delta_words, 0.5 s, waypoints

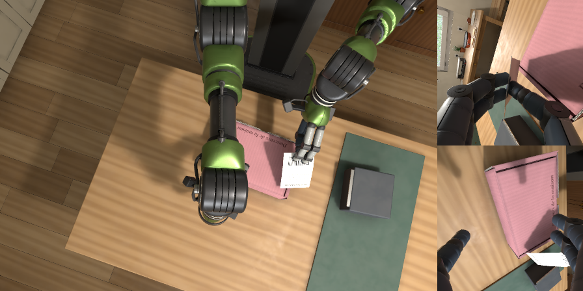R 23 760 49, 22 91 35, 45 -41 79, 105, tips 0 -61 146, 12 61 147, -12 60 147. L 197 763 125, -24 51 -83, -8 84 54, 0, tips 0 4 144, 12 -8 146, -12 -9 146. Base. Camera 933, 0 98 19, 100 0 0

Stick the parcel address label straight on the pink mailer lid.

R near 1 open 1t500500500i500500500m500500500 L left 90 down 3 away 24 tipnear 4 cw 24 tipleft 2t500491495i500511494m500510495 B500500500
